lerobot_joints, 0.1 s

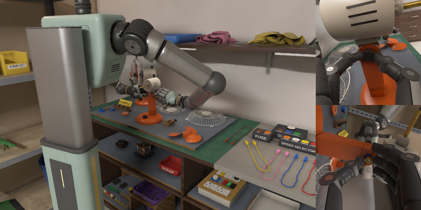R joints 34 54 -71 90 -3 45 25, 517 -95 954, 23 97 0, -33 8 94, 13, tips 0 -16 145, 23 14 147, 0 15 147, -23 15 146. L joints 54 28 -81 58 -33 66 105, 551 -9 958, -18 -98 2, -95 17 -26, 14, tips 0 17 144, 23 -87 142, 0 -15 146, -23 -87 142. Torso joints 808. Base. Camera -755 -717 1369, 85 42 -31, 43 -90 -2
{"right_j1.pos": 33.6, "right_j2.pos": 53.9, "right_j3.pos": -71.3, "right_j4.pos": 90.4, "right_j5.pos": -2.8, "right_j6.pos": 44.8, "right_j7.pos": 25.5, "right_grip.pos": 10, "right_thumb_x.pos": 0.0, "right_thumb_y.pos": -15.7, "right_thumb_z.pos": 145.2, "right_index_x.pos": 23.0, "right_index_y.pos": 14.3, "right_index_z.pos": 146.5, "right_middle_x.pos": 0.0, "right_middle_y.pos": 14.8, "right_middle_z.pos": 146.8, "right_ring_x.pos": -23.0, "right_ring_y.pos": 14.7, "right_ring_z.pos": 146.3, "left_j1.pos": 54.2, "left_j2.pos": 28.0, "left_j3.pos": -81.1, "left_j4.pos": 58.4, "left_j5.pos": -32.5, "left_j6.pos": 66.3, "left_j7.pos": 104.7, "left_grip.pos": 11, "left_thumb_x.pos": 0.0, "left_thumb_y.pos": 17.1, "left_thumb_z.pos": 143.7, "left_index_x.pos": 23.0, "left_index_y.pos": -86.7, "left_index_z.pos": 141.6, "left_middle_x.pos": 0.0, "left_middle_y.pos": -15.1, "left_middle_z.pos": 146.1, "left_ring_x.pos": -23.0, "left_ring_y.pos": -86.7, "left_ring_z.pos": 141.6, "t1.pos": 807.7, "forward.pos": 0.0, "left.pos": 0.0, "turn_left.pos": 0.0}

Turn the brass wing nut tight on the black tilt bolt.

{"right_j1.pos": 36.6, "right_j2.pos": 53.6, "right_j3.pos": -76.5, "right_j4.pos": 89.0, "right_j5.pos": 2.1, "right_j6.pos": 45.7, "right_j7.pos": 1.5, "right_grip.pos": 10, "right_thumb_x.pos": 0.0, "right_thumb_y.pos": -15.6, "right_thumb_z.pos": 145.2, "right_index_x.pos": 23.0, "right_index_y.pos": 14.6, "right_index_z.pos": 146.6, "right_middle_x.pos": 0.0, "right_middle_y.pos": 14.7, "right_middle_z.pos": 146.9, "right_ring_x.pos": -23.0, "right_ring_y.pos": 15.2, "right_ring_z.pos": 146.5, "left_j1.pos": 53.9, "left_j2.pos": 28.1, "left_j3.pos": -80.7, "left_j4.pos": 58.6, "left_j5.pos": -32.4, "left_j6.pos": 66.0, "left_j7.pos": 104.8, "left_grip.pos": 0, "left_thumb_x.pos": 0.0, "left_thumb_y.pos": -9.0, "left_thumb_z.pos": 130.7, "left_index_x.pos": 23.0, "left_index_y.pos": -88.6, "left_index_z.pos": 139.9, "left_middle_x.pos": 0.0, "left_middle_y.pos": 27.9, "left_middle_z.pos": 116.1, "left_ring_x.pos": -23.0, "left_ring_y.pos": -88.7, "left_ring_z.pos": 139.9, "t1.pos": 807.7, "forward.pos": 0.0, "left.pos": -0.1, "turn_left.pos": 0.0}
